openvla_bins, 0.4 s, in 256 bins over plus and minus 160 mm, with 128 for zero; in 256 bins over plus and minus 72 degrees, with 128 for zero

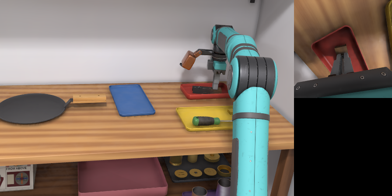R 296 -53 1586, -6 91 42, -3 41 -91, 8. Camera 636, 6 -91 -42

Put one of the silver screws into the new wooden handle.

129 116 122 128 128 128 1
